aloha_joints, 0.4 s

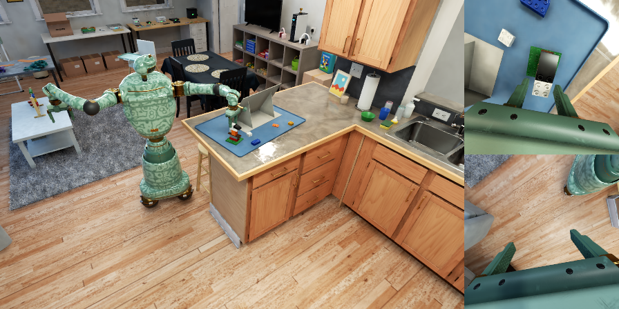R joints 111 13 68 114 25 129 2, 207 -567 181, 0 0 -100, 0 100 0, 110. L joints 108 64 -84 66 -140 131 -8, 519 531 133, 0 0 -100, 61 -79 -1, 50. Torso joints 283. Base. Camera 2072 34 1098, -76 24 -60, 30 95 0
[1.890, 1.124, -1.473, 1.159, -2.441, 2.287, -0.147, 0.45, 1.933, 0.232, 1.184, 1.985, 0.439, 2.259, 0.037, 1.00, 0.283, 0.000, 0.000, 0.000]

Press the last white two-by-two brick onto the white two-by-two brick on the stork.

[2.084, 1.091, -1.600, 1.115, -2.482, 2.426, -0.474, 0.45, 1.932, 0.232, 1.184, 1.986, 0.440, 2.259, 0.036, 1.00, 0.283, 0.000, 0.000, 0.000]
